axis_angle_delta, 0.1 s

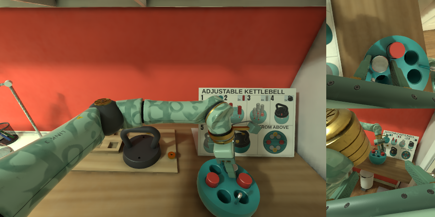R 107 -347 282, 80 57 -19, 59 -72 35, 110. L 538 -67 106, 0 -42 -91, -100 1 0, 44. Base. Head 22 31. Camera 190 33 501, 79 32 -52, 37 -93 0

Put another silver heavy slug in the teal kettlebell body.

right position: 0.0 0.0 0.0
left position: 0.0 0.1 0.3; rotation: 0.13 0.98 -0.17 0.2; gripper: 5.0
